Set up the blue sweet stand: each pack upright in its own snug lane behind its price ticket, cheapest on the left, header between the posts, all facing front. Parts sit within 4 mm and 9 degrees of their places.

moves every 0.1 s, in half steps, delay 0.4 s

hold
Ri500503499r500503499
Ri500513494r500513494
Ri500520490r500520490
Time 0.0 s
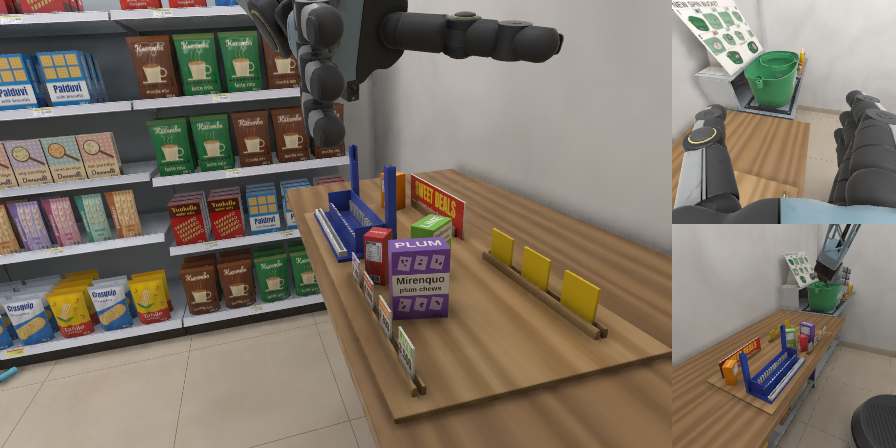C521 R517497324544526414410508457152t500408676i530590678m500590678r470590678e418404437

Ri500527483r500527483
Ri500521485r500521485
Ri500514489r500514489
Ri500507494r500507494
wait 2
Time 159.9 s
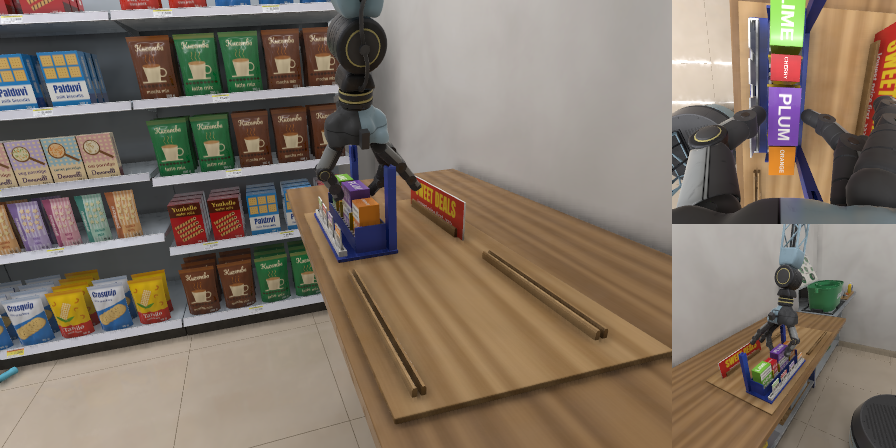C521 R505551438496595531598497521048t500463676i530618662m500534678r470619662e501377375

R522420526502538448500e392434584
R531424525506536446500e396456579
R541432526501524468500e405460563
R548440526493512497500e409462554
R547452522489502516500e412470552
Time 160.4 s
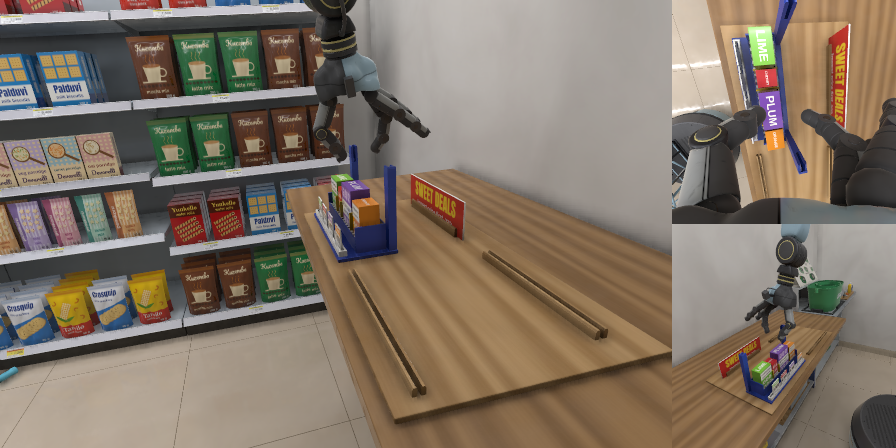C521 R508529442519594527598480503048t500463676i530624657m500534678r470625656e483354387

R534470519489498524500e414492558
R527478516490494528500e428510554
R526480514492492531500e458520539
R533480510492492536500e503526512
R540480510494492542500e558530479
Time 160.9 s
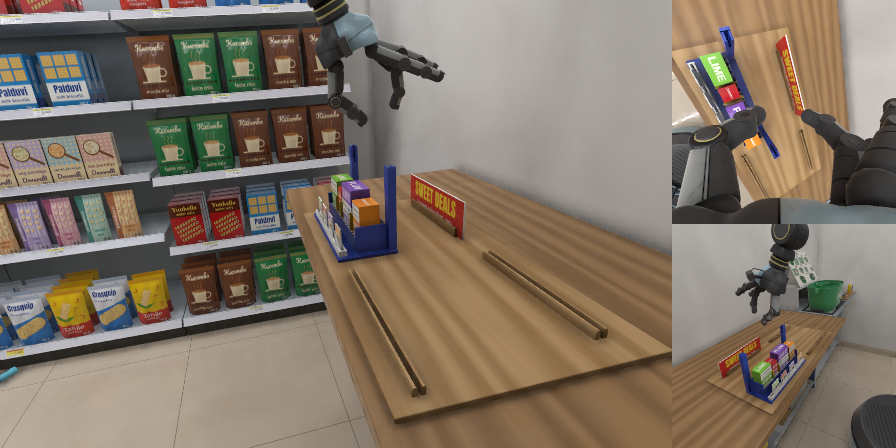C521 R519512448539590521592463487048t500463676i530624657m500534678r470625657e461343402

R550482508500490545500
R559482507517488537500e606530436
R557488504532490524500e597524433
R547492503542492506500e582506431
R536500501544496495500e574498426
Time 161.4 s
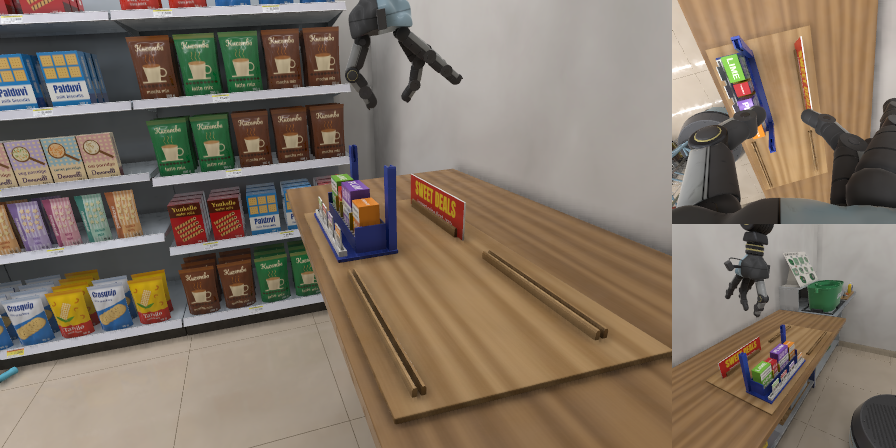C521 R526507452508598516600492495048t500463676i530624657m500534678r470624657e457348408

R529506498544498491500e576498415
R528510496541500490500e579508409
R526512495538500490500e582518402
R524518496540498491500e584536401
R528526496543496493500e586564404
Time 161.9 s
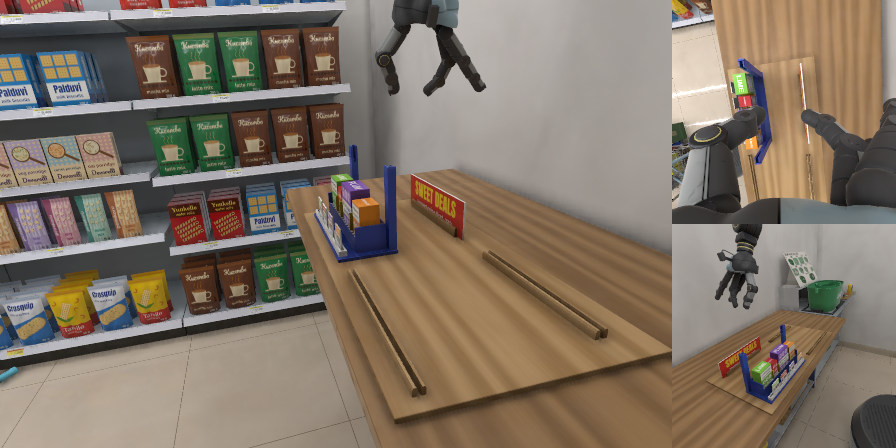C521 R538504454491591539600508505048t500463676i530624657m500534678r470624657e478353392

R533540496546494494500e585594410
R531560497542492499500e572616427
R524576496533492503500
R516592499524494504500
R509612499
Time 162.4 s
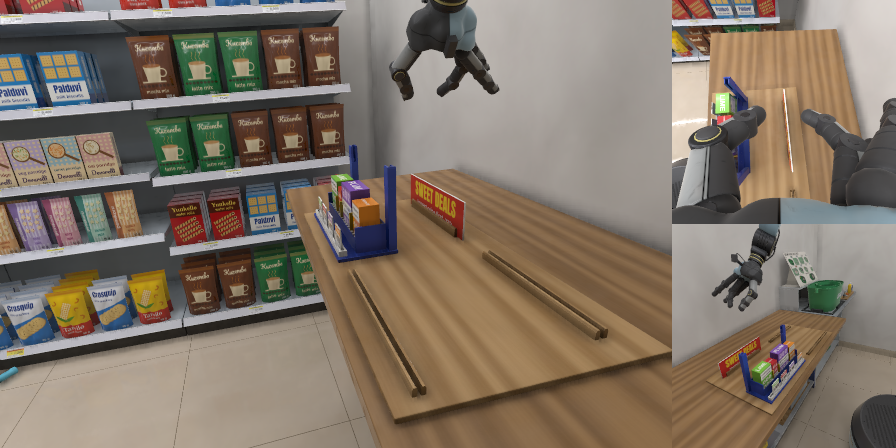C521 R545507454496573568600497509048t500463676i530624657m500534678r470624657e498360370

R501618497506500501500
R497608499
R499594498e497594507
R499584498e493582507
R499564498e493562504
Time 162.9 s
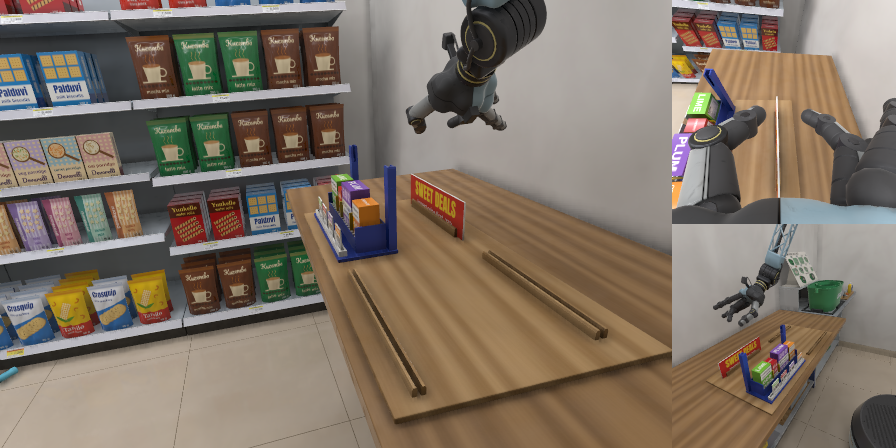C521 R551527455490554583599495515048t500463676i530624657m500534678r470624657e510391360

R499534498
hold
hold
hold
R500504500t500504500m500496500
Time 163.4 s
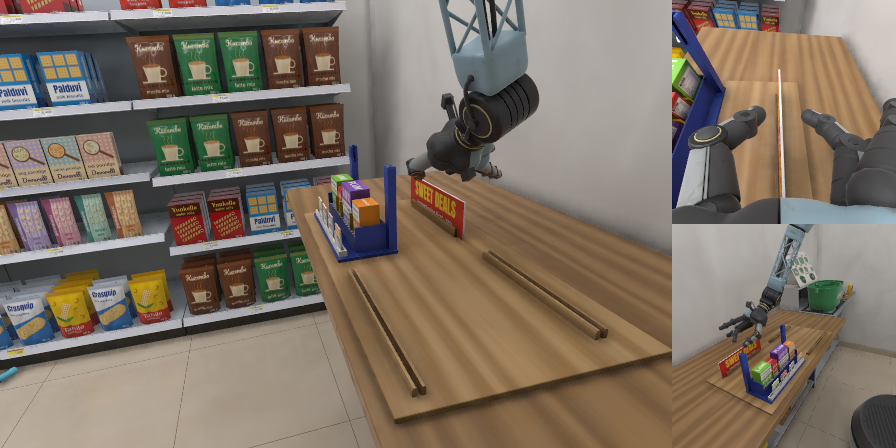C521 R550551454490553584599495515048t500463676i530624657m500534678r470624657e509415361

R500508500t500508500m500493500
R500512500t500511500m500490500
R500514500t500505500m500497500
R499516498t500504499i500498502m500494499r500499501
R497516499t500502500i500501500m500498500r500500499
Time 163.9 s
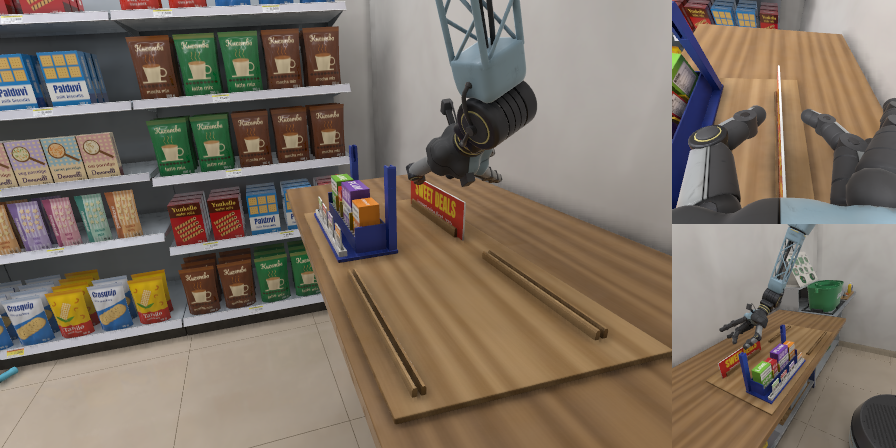C521 R551552454491553584599495514047t500463676i530624657m500534678r470624657e509416361

R498516501t500505500m500495500
R500516500t500503499i500500501m500497499r500500499
R500514500t500501500i500499500m500499500r500503497
R500512500t500501500m500499500
R500510500t500504499i500499501m500495499r500504497
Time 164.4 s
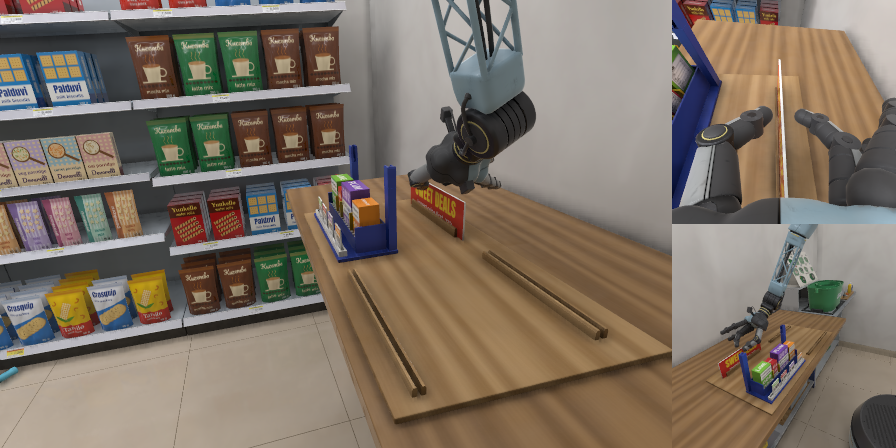C521 R550556454491553584599495514028t500472676i530624657m500524678r470624658e509420361

R500510500t500501500i500504497m500500501r500505495
R500508500t500502500i500504496m500498500r500504496
R499506498t500500501i500503497m500502501r500503497
Ri500504496m500501500
Ri500503497
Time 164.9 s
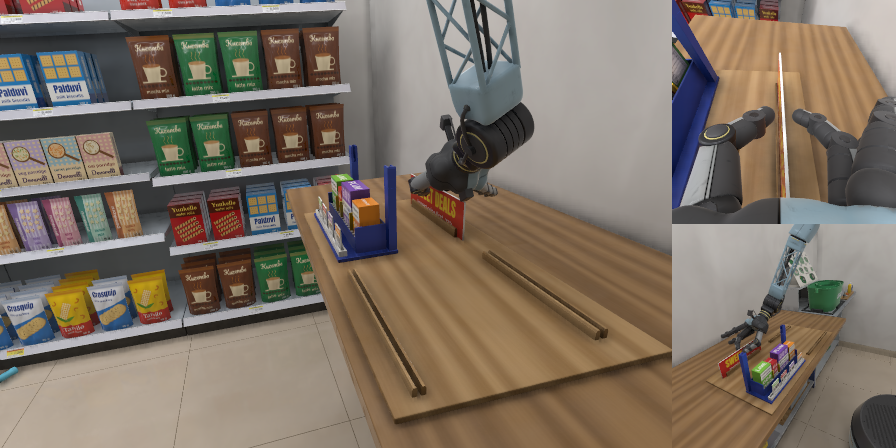C521 R550559454491553584599495514021t500476676i530620661m500521678r470620661e508424361

R500500500
Ri500503497
Rt500503500i500504496m500498500
Rt500506500m500495500
hold
Rt500506500m500495500
Rt500506500m500495500
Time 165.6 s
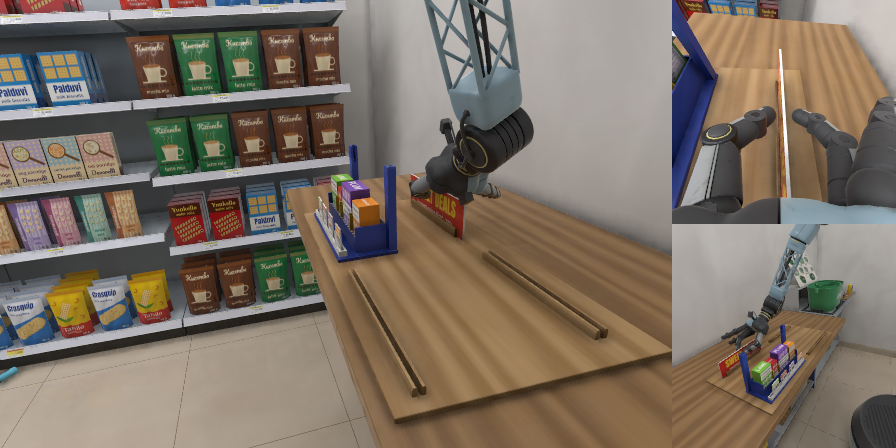C521 R550561454491553584599495514021t500477676i530620661m500521678r470625657e508425361

Rt500506500m500495500
Rt500506500m500495500
Rt500505500m500495500
Rt500503499m500497499
Rt500507496i500502498m500489495r500496504
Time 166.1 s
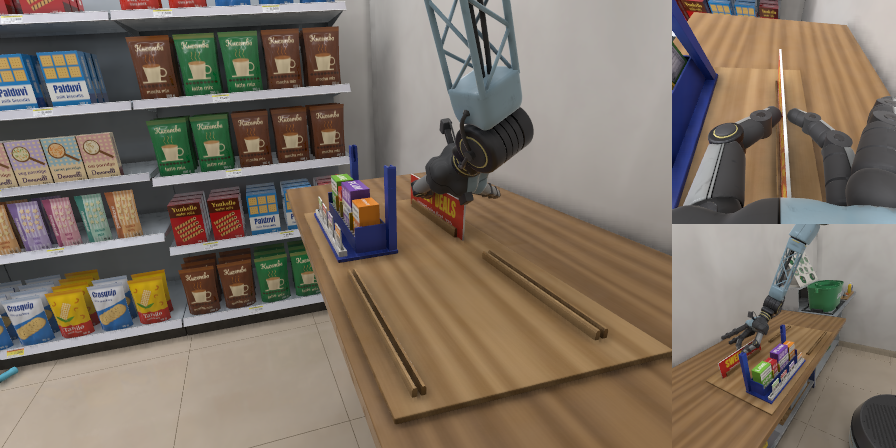C521 R550561454491553584599495514006t500485676i530620662m500514678r470625657e508425361

Rt500512494i500499501m500482491r500493506
Rt500513494i500495504m500480490r500493506
R500496500t500513494i500494505m500480490r500492506
R500480500i500493505r500492506
R500458500i500494504r500492506
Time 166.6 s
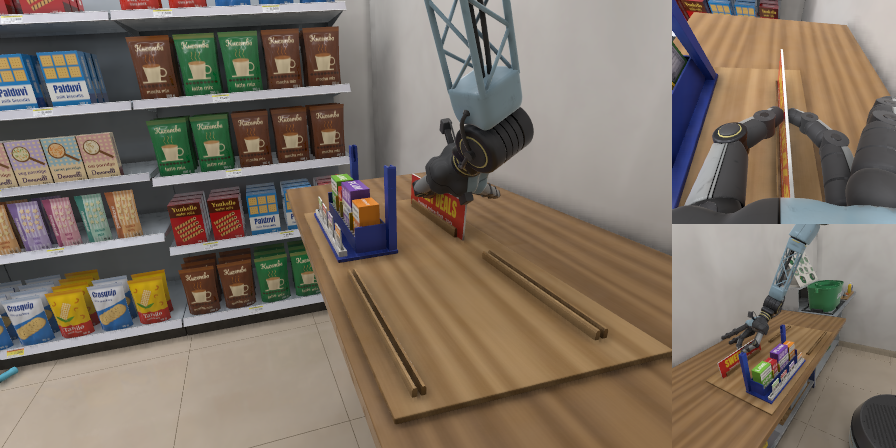C521 R550561454491553584599495514000t500489676i530618662m500511678r470623658e508425361

R492434498r500492505
R480418494r500492505e513404491
R459404488i500502498r500492505e512384490
R440398484501500502500r500492504
R423396483
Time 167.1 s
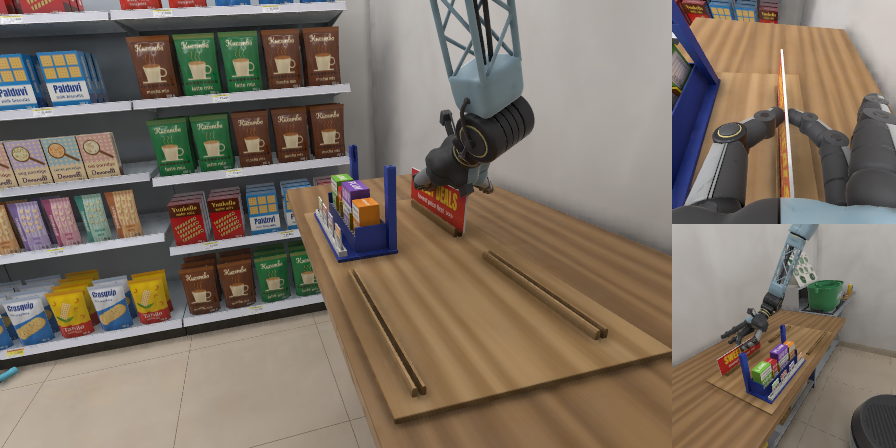C521 R550555454491554584599495514000t500489676i530607671m500511678r470611668e509421360

R416400480503498501500e498384475
R416408480504496502500r500495502
R418418484
R425434484
R432450487503498501500
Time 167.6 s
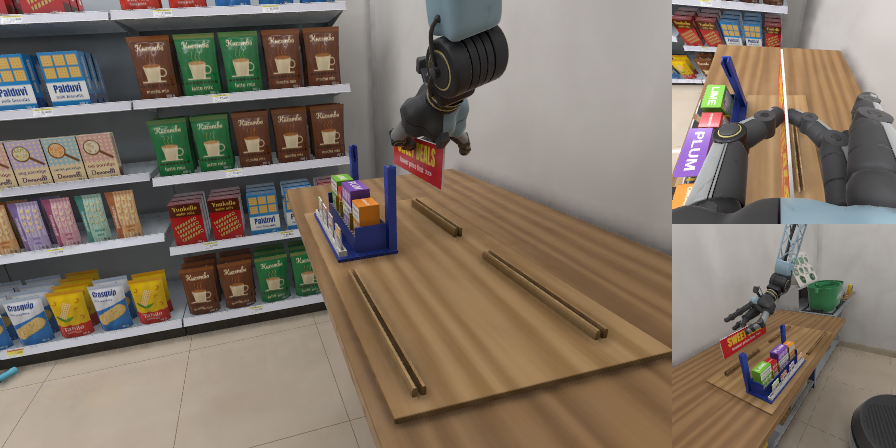C521 R536530451492553584599494513000t500489676i530602674m500511678r470599674e512392355

R449482490
R465508494
R484514498
R497506499501498502500
hold
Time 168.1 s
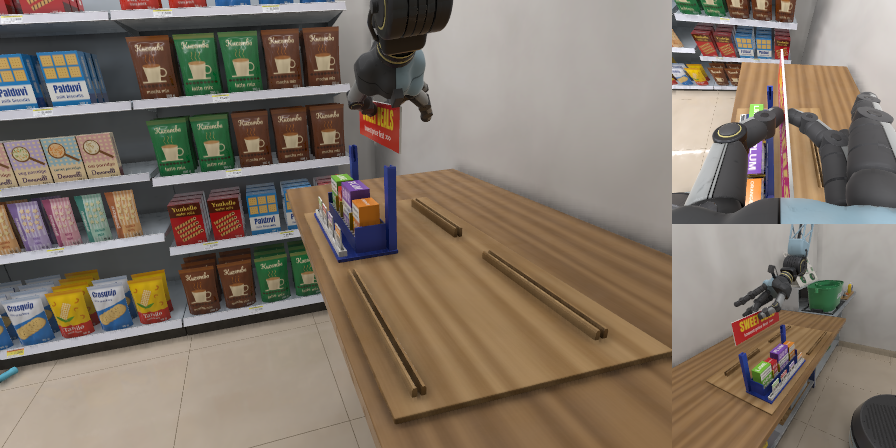C521 R517513447491551585599494513000t500489676i530602674m500511678r470595676e510370350

hold
R496506498502500499500
R495510496502502496500
R495508496502502496500
hold
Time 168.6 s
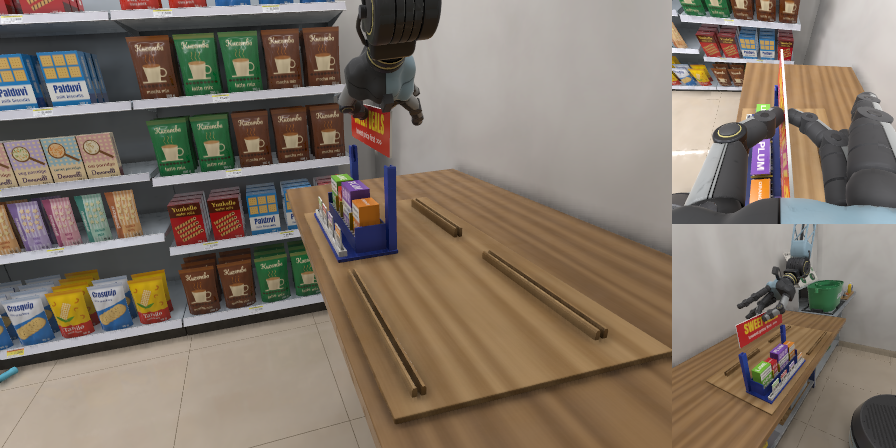C521 R514515446490551586599495514000t500489676i530602674m500511678r470595676e510371349

hold
R500500500
hold
R500502500
R500506500503498501500
R500510500
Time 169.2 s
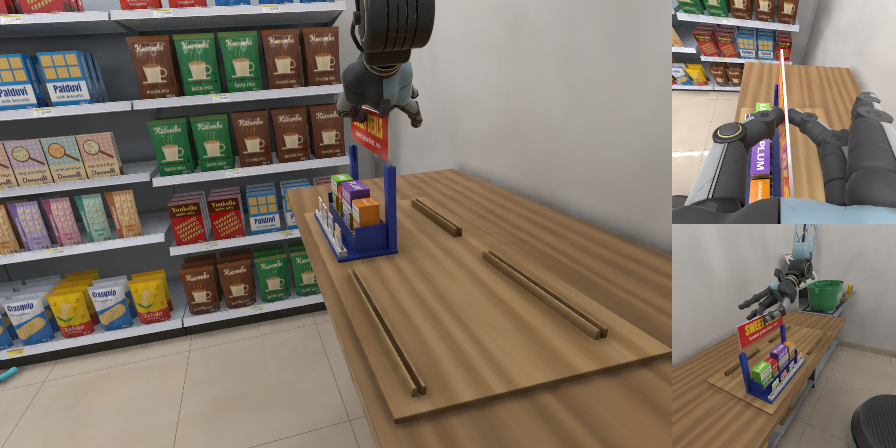C521 R513516445492550586599493513000t500489676i530602674m500511678r470595676e511372349

R502512499
R500512500502500499500
R499512498
R500508496
R501502494
R501502497497500499500
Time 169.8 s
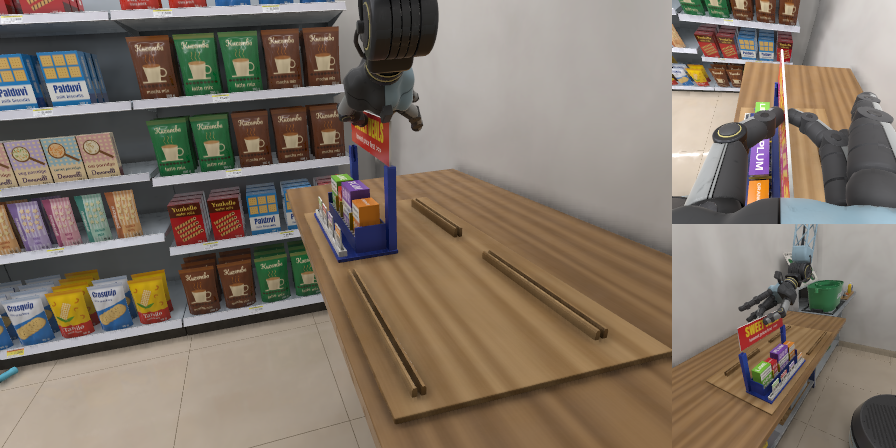C521 R514518446491549587599493514000t500489676i530602674m500511678r470595676e511375349

R498504501494500499500
R498506504494500499500
R499506503494500499500
R501506502
R499506503
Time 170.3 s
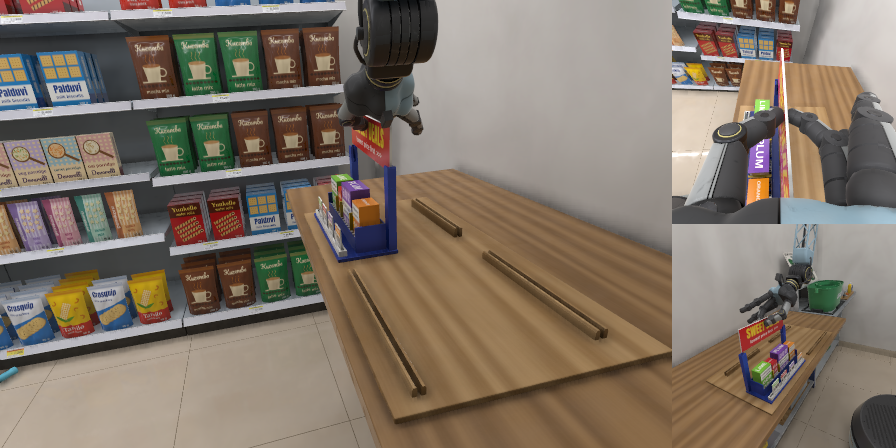C521 R514520445491549587599492514000t500489676i530602674m500511678r470595676e512377349

R499512503
R501516502
R500522500
R499524498
R499524498
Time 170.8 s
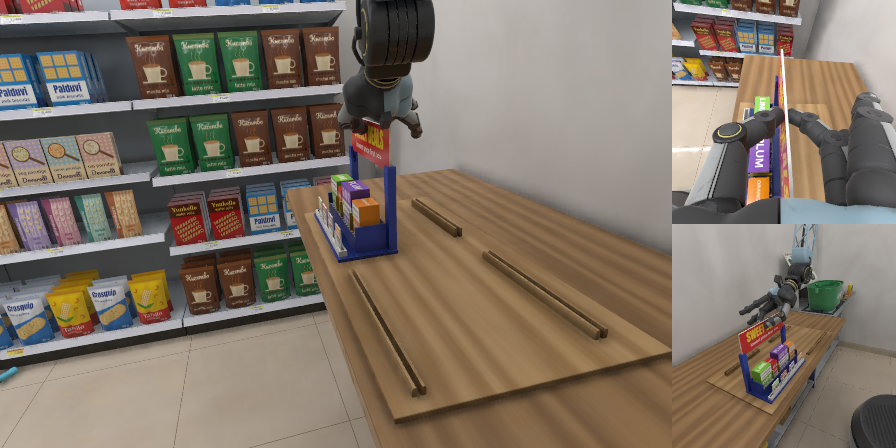C521 R513522446492552585599492514000t500489676i530602674m500511678r470595676e511376351

R500518500
R500510500
R500506500
hold
hold
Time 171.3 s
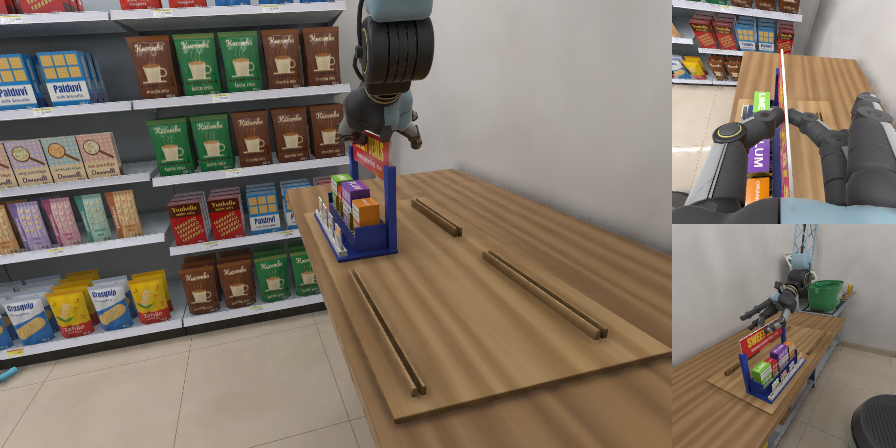C521 R513528446492552585599492514000t500489676i530602674m500511678r470595676e512382351

Rt500506497i500503498m500490496
Rt500499500i500501500m500499500
Rm500501500
hold
Rt500499500m500500499
Rt500498500m500501500r500502499
Rt500493500i500505497m500505500r500507497
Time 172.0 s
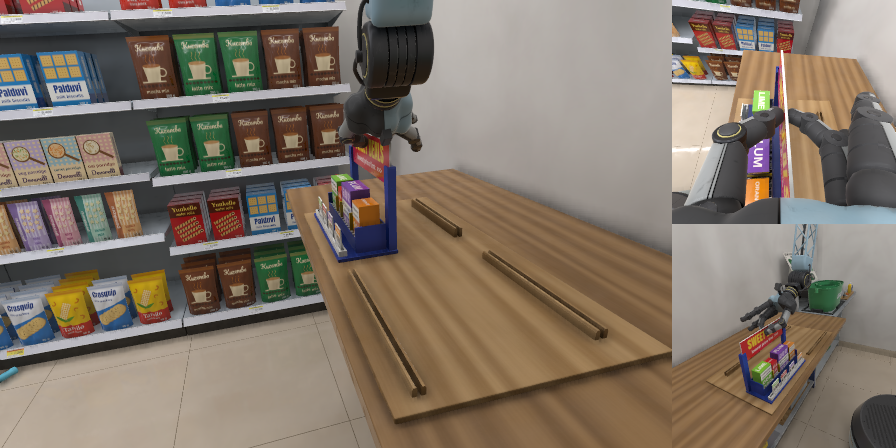C521 R513529446492552585599492514000t500489676i530601675m500511678r470595676e512383352

Rt500490500i500513491m500509500r500518490
Rt500492500i500515489m500506500r500520488
Rt500496500i500510493m500502500r500517488
Ri500511491r500513490
Ri500508493
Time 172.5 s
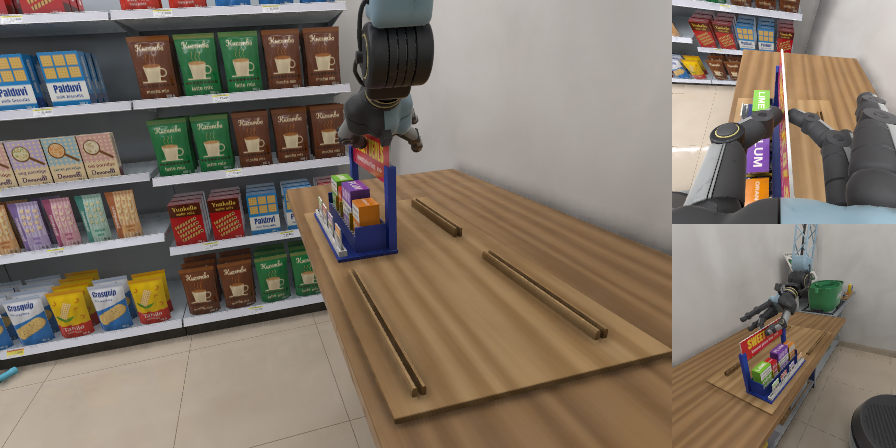C521 R513529446492552585599492514005t500485676i530603673m500514678r470597675e512383352

R500490500r500505496
R500472500i500503497r500503498
R500452500
R499440498i500501499
R493434497
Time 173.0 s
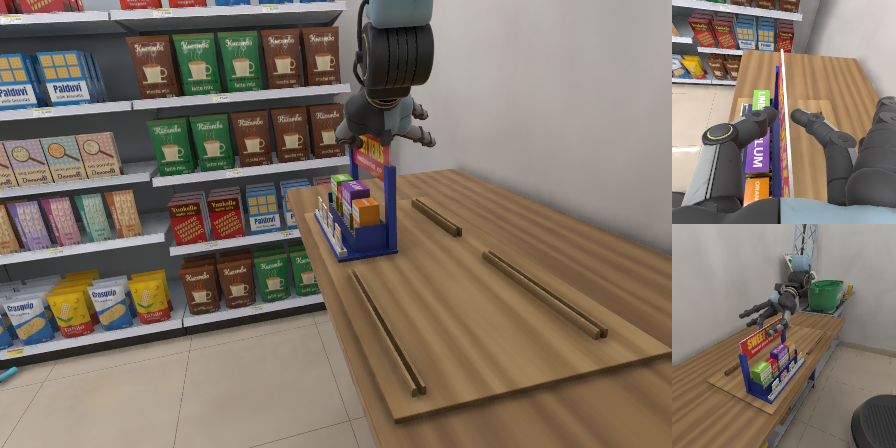C521 R513529446492552585599492514018t500478676i530621660m500519678r470622659e512383352

R484434498
R471440495e483440499
R456454490
R444468486
R436480486
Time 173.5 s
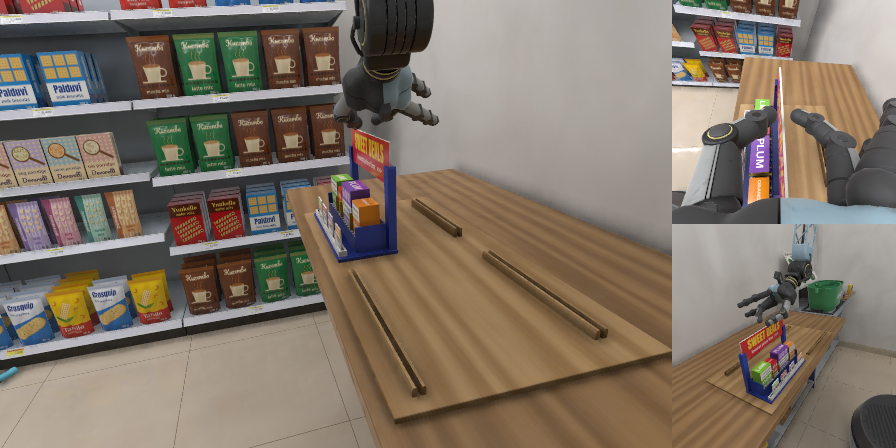C521 R513517445492552585599492514018t500478676i530624657m500519678r470625657e510372350

R434486486
R432490487
R434492486
R439492487
R449494488
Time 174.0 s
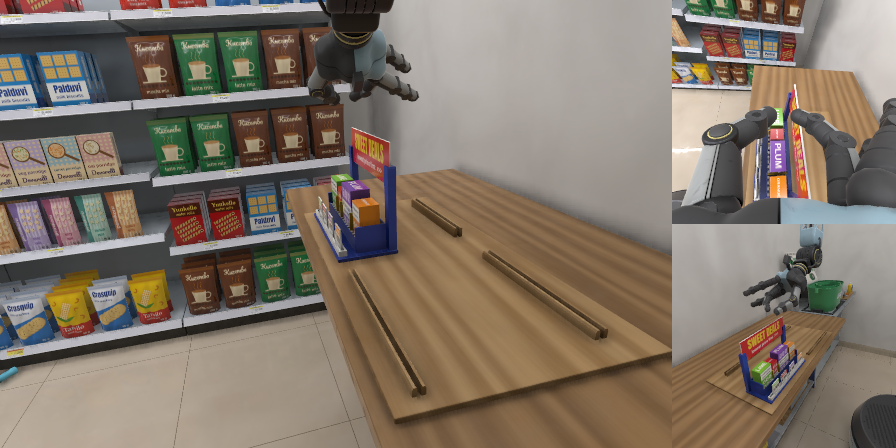C521 R501506443492552585599492514018t500478676i530624657m500519678r470625657e506360350

R460494490
R474496493
R486498497
hold
hold
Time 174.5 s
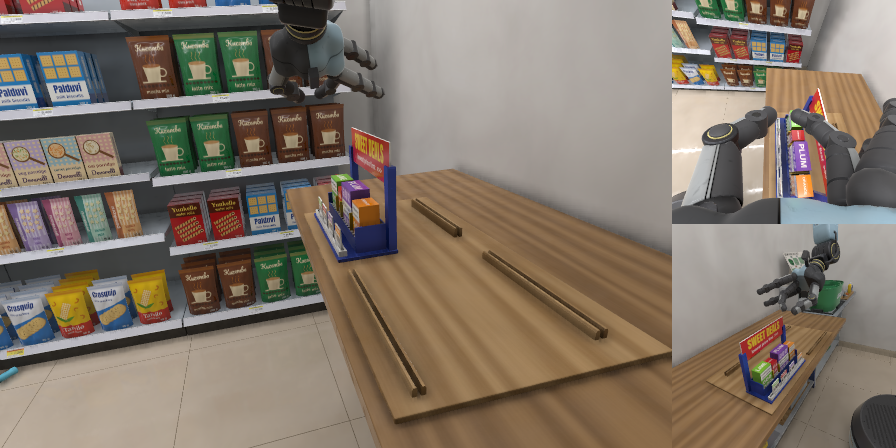C521 R485504440492552585599492514018t500478676i530624657m500519678r470625657e504357353

hold
Rt500496501i500499501m500504501r500498501
Rt500479507i500491508m500521506r500491508
Rt500459507i500479515m500540506r500479514
Rt500443501i500471518m500553502r500473517
Rt500449495i500475514m500550495r500478513
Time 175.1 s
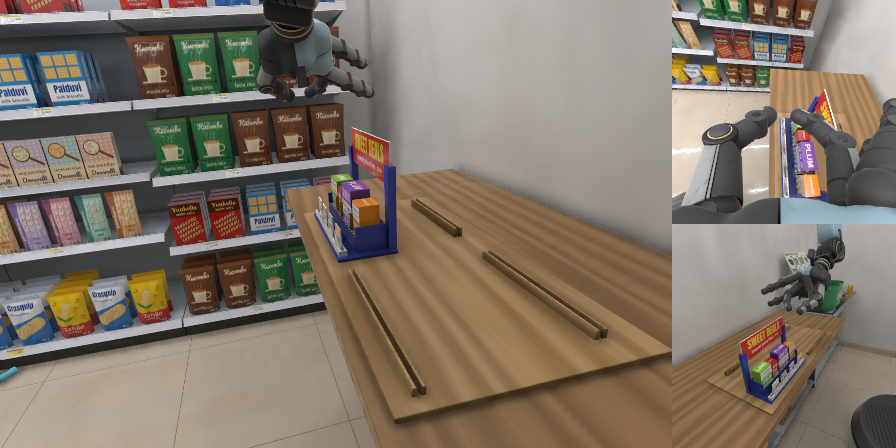C521 R481503439492552585599492514018t500478676i530624657m500519678r470625657e504356354

Rm500533493r500485507
Rt500480494
Rt500490496
hold
Rt500498499m500501500
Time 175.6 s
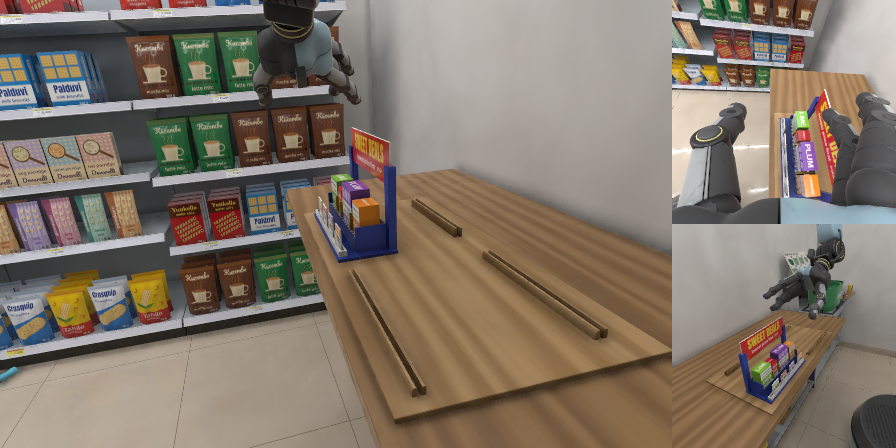C521 R481503439492552585599492514125t500426682i530597675m500574683r470598675e504356353

hold
hold
hold
hold
hold
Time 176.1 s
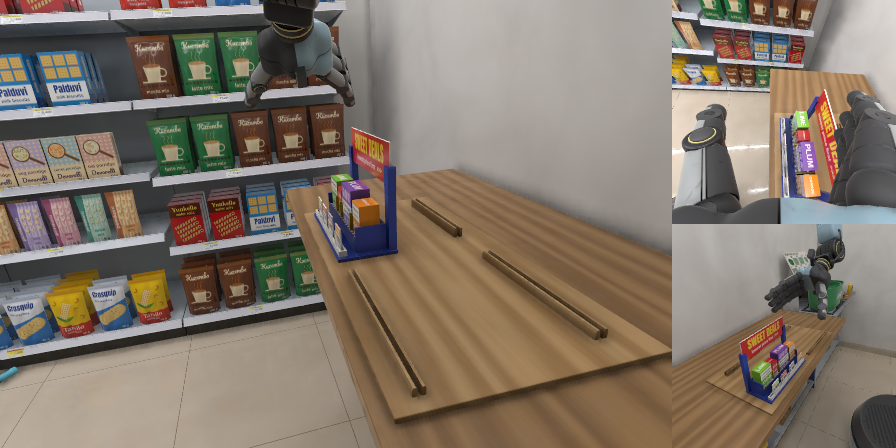C521 R481503439492552585599492514152t500407676i530591678m500590678r470590678e504356353

hold
hold
hold
hold
hold
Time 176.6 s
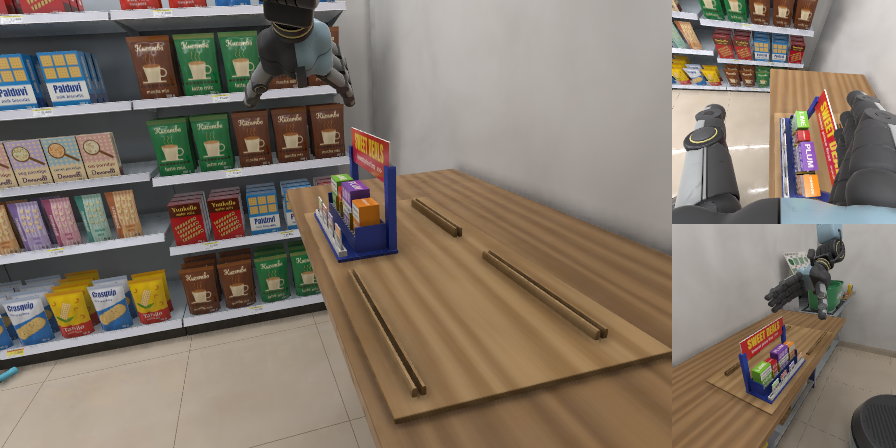C521 R481503439492552585599492514152t500407676i530591678m500591678r470590678e504356353

hold
hold
hold
hold
hold
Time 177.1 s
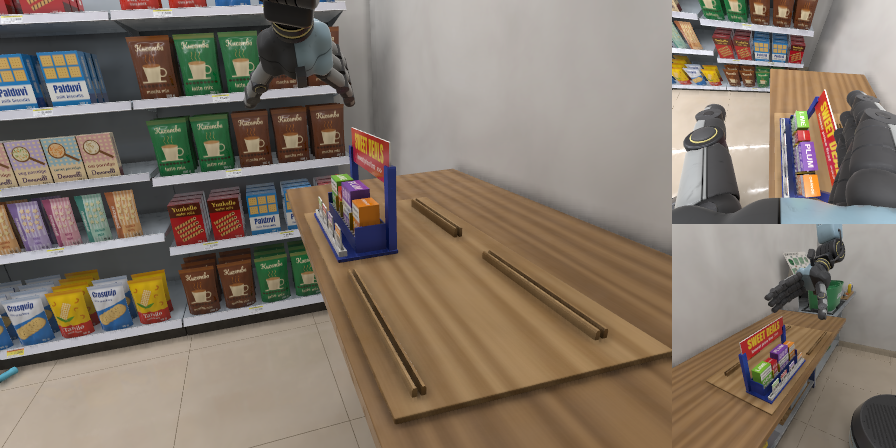C521 R482503439492552585599492514152t500407676i530591678m500591678r470590678e504356353

done
